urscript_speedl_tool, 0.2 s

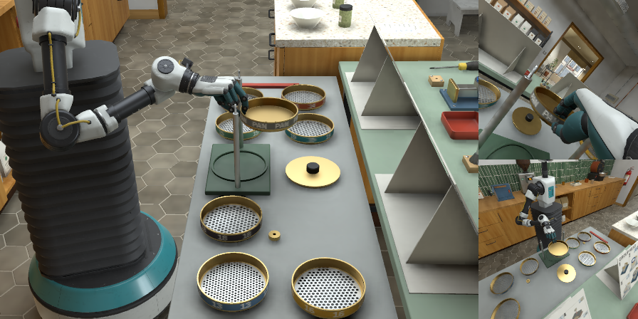R -12 684 1323, 56 82 -11, 80 -57 -17, 1, tips 13 37 123, 23 54 125, 4 54 125, -10 43 56, -22 42 51. Base. Camera 878, -1 54 84, 100 2 0

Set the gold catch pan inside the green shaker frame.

speedl(in_tool([-0.003, -0.235, 0.070, 0.01, -0.13, 0.20]), a=5)
rq_move(255)
set_thumb([0.000, 0.000, 0.000])
set_index([0.000, 0.000, 0.000])
set_middle([0.000, 0.000, 0.000])
set_ring([0.000, 0.000, 0.000])
set_little([0.000, 0.000, 0.000])
set_base([0.000, 0.000, 0.00])
